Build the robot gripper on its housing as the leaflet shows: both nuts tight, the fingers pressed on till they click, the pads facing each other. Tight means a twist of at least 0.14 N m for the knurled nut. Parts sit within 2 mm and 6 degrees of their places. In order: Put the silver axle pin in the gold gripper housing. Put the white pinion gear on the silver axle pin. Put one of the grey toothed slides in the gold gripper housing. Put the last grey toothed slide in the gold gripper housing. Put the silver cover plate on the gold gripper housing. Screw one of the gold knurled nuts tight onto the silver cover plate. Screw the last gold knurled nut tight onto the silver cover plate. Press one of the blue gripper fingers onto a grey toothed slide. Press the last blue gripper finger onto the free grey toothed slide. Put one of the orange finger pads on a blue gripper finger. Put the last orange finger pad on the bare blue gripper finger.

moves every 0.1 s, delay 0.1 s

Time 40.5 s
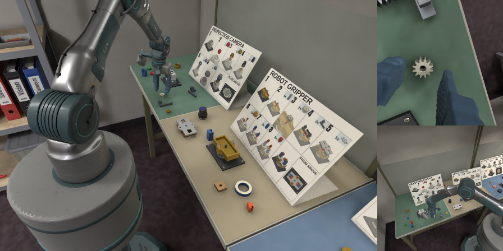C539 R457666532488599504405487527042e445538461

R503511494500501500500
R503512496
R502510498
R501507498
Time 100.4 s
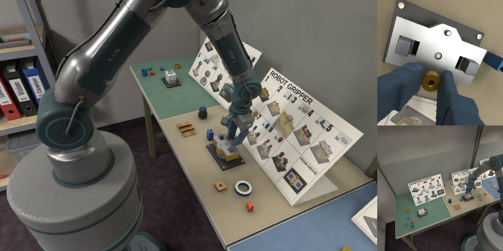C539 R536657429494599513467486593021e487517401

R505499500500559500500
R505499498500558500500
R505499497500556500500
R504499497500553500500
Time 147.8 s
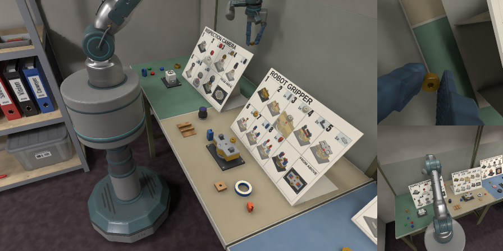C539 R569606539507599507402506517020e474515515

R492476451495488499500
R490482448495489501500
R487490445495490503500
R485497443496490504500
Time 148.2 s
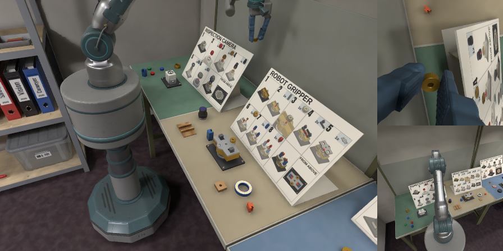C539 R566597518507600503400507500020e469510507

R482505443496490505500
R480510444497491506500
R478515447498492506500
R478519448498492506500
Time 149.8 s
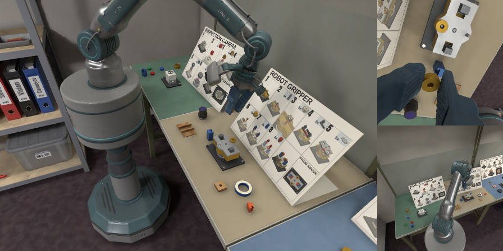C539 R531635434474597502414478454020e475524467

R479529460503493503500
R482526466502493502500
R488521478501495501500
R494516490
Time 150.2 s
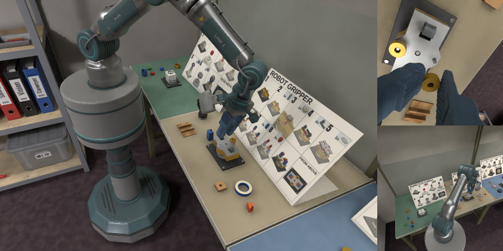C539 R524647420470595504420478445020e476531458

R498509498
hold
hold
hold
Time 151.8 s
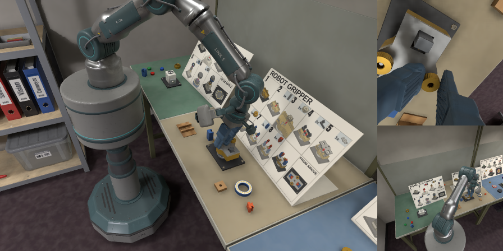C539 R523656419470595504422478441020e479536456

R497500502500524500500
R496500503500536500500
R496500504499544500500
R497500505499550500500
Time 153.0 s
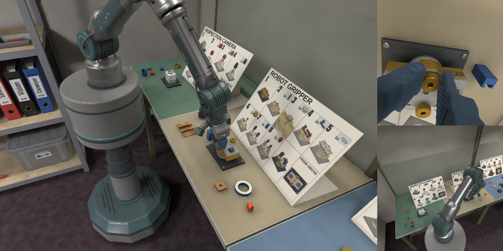C539 R524656424515595526478478595020e465526450

R505499500500553500500
R505499499500549500500
R504499498500544499500
R503499497500539499500
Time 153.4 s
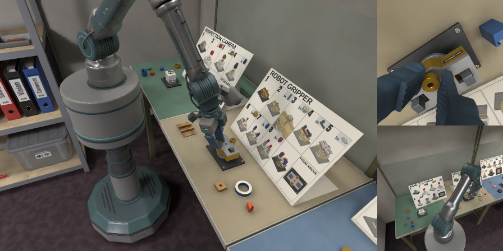C539 R526656424528596508550479584020e462520455

R503499497500535499500
R502498497500532499500
R502498497500529499500
R502498497500527499500
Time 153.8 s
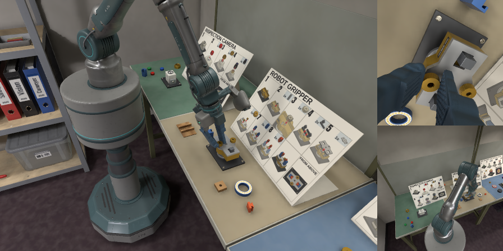C539 R527656424528596493584479550020e463517460

R501498497500526499500
R501498497500526499500
R501499497500526499500
R501499497500527499500
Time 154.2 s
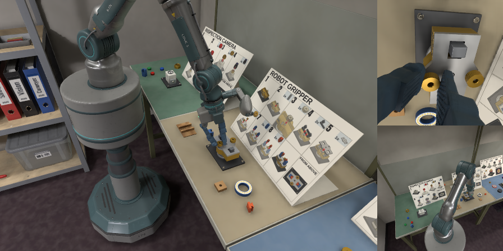C539 R528656422524596483597479514020e465517463

R500499497500528499500
R500499497500529499500
R500499497500530500500
R499499497500529500500
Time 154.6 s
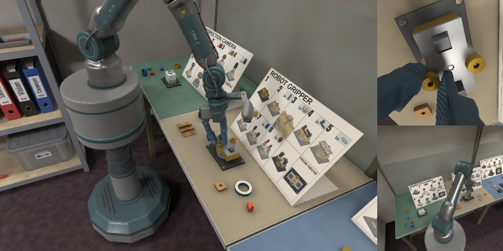C539 R528656421515596474594478474020e468518466

R499499498500525499500
R499499499499515499500
R500499500499506500500
R500499500
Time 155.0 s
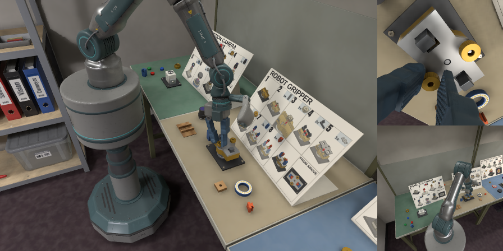C539 R527656420506595471582478447020e471520467

hold
R500499500500499500514
R500499500500499500507
hold
hold
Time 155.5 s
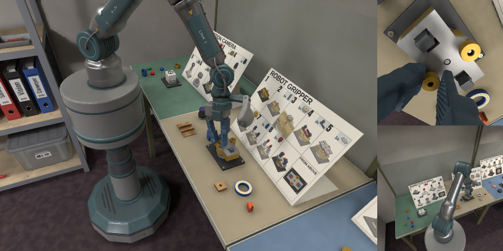C539 R528656420506595471582478447024e471520467

R499499500500498500500
R499498501502486499500
R501498502504473499500
R500498502504468500500
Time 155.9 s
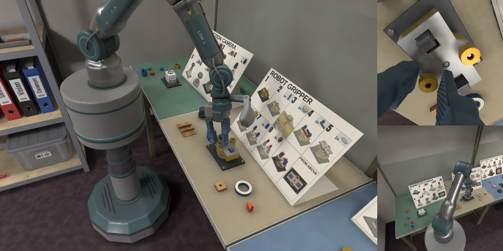C539 R528656420510596474588479458027e470520466

R500500504504467501500
R499500505504467501500
R499499504503466501500
R498498504503464501500
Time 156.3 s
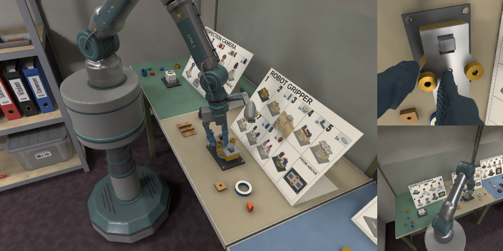C539 R529657422519597486598481502027e467519463

R497499505504463502500
R496500505504459503500
R496500505503451504500
R494499505502445504500
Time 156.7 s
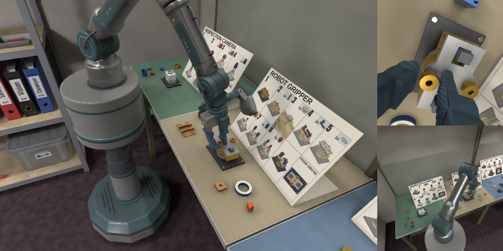C539 R528657423519598502582483554027e466520459

R493499505501443505500
R492499504501443505500
R492499502500443505500
R491499501499443504500
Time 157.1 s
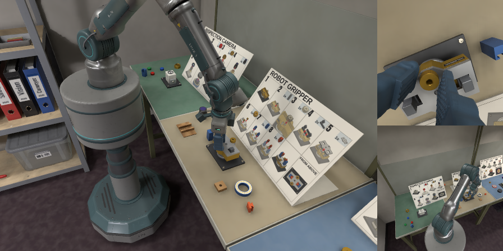C539 R525657425504599514517485597027e468524456

R491499499499442502500
R492499498500443501500
R492499496500443501500
R494498495499443500500
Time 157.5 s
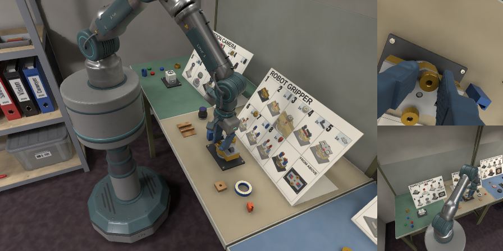C539 R523657424491599511439485578027e471527456

R495498495499443500500
R497498494500443501500
R498499493500443501500
R500499493500443500500
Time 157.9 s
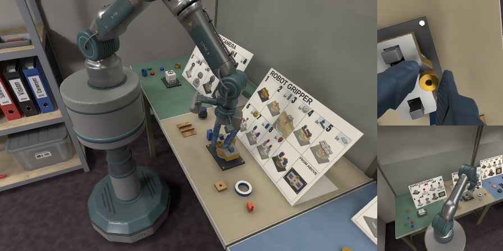C539 R521657422485599502401485506027e473527458

R501498494499443500500
R502498495499447500500
R502499497499457500500
R502499499500472500489
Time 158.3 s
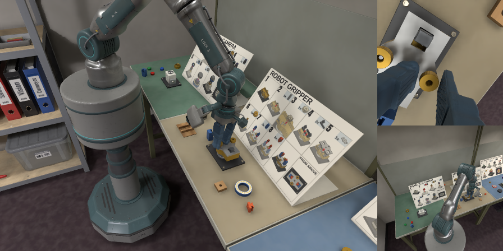C539 R522657419489599491426486434027e472526460

R501498500500487500500
hold
hold
R498498500499507499500
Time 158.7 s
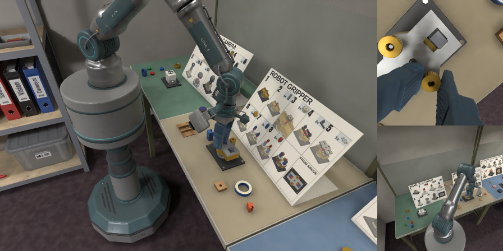C539 R523657419490599490440486421021e472525461

R497498501499521499495
R496498503500536500500
R496498504501549500500
R497498505500557499500
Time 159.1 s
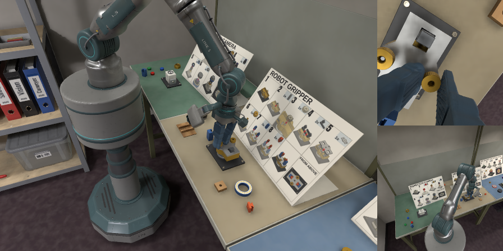C539 R522657420487599494411485457021e473526460

R498498506500560499500
R499498506500560500500
R500498506500560500500
R502498506500560499500
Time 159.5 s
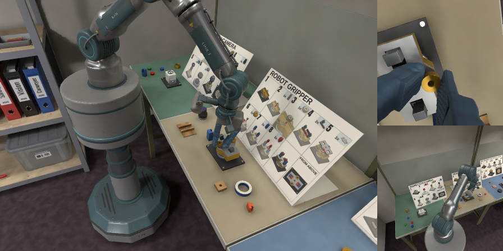C539 R522657422486599504406485530021e473528458

R503498505500560499500
R504498504500560499500
R505498503500560499500
R505498501500560499500
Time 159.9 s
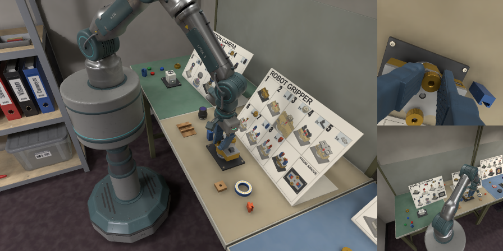C539 R524657424494599513463486592021e471528456

R506498500500559499500
R505498498500559500500
R505498497500559500500
R505498496499560499500
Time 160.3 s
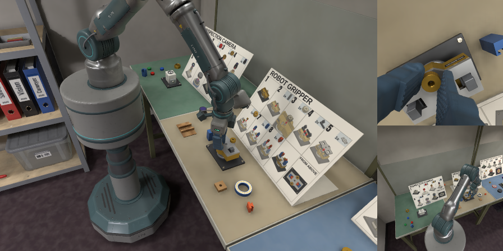C539 R526657424505599513546486588021e469526455

R504498495499560499500
R503498494499558499500
R501498494500557500500
R500498493500556500500
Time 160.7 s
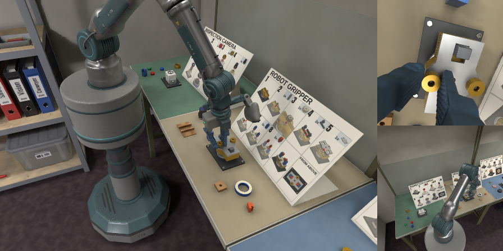C539 R528657422513599503597487522021e468523457

R499498494499555499500
R498498494499554499500
R497498495500554499500
R496498495500554500500
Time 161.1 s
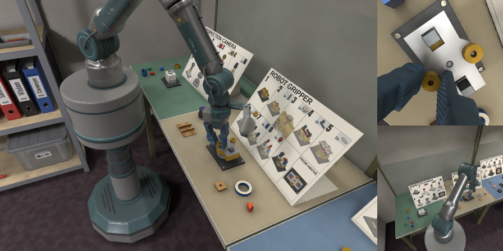C539 R527657420511599493583487446021e468522459

R495498496500555500500
R494498497500555500500
R495498498500549500500
R496498499499539500500
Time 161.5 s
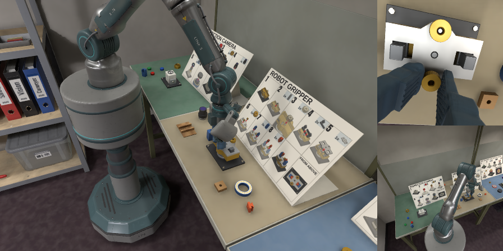C539 R525657419501599487512487402021e470523461

R497498499499523500500
R499498499500509500500
hold
hold
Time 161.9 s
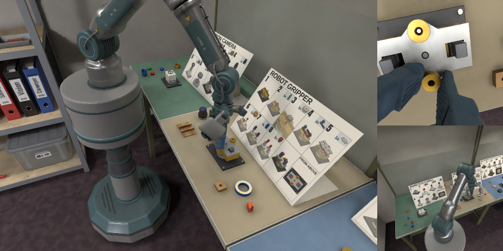C539 R524657419498599487491486401021e471523461

R500498499499500500515
R500498499500500500506
hold
hold
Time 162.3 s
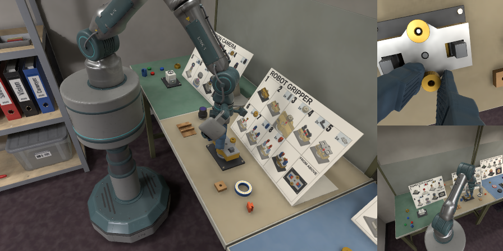C539 R524657419498599487491487401021e471524461

R499498499499499499500
hold
hold
hold
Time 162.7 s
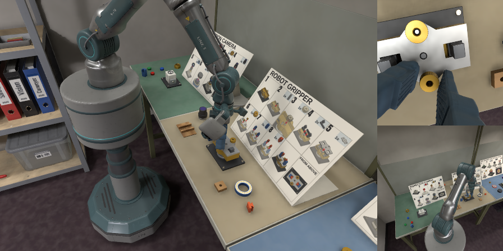C539 R525657418499599486491486401027e471523461

R499498501500494500500
R501498499500481500500
R503499499500467500500
R504499500500454500500
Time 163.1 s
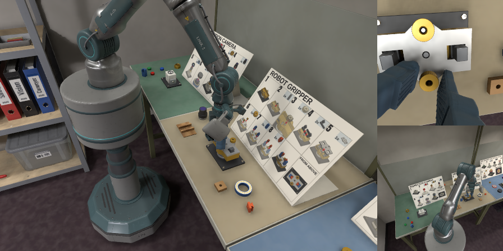C539 R525657418501599486509486401027e470523461

R505498503500447500500
R505498505500445500500
R504499505500445500500
R502499506500446500500
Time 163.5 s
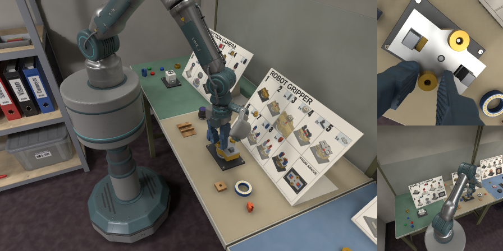C539 R528657419509599491575487435027e469522460

R501498506500446499500
R500498508500445499500
R498499508500444500500
R497499508500442500500
